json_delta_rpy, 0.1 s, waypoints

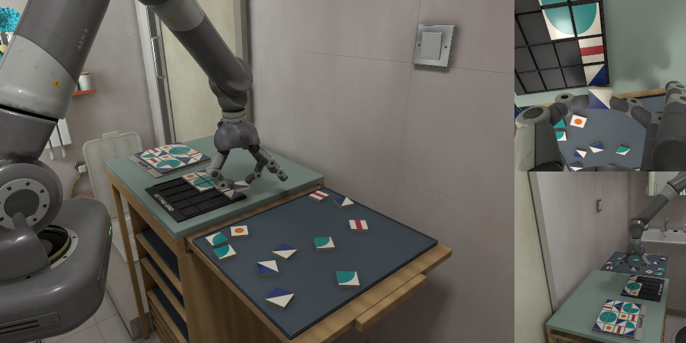R 467 332 904, 3 1 -100, 98 17 3, 32, tips 0 -30 158, 30 114 166, 0 25 161, -30 114 166. Base. Camera 285 -550 1341, 23 88 -41, 96 -27 -3

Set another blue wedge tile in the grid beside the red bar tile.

{"arm": {"position": {"x": -20.7, "y": 16.1, "z": -0.2}, "rotation": {"roll": 0.0, "pitch": 0.0, "yaw": 4.3}, "grip": 0.11, "thumb": {"thumb_x": 0.0, "thumb_y": 1.0, "thumb_z": -0.7}, "index": {"index_x": 0.0, "index_y": 0.4, "index_z": -0.3}, "middle": {"middle_x": 0.0, "middle_y": -2.8, "middle_z": -1.0}, "ring": {"ring_x": 0.0, "ring_y": -0.1, "ring_z": 0.1}}, "base": {"forward": 0.1, "left": 0.0, "turn_left": 0.0}}
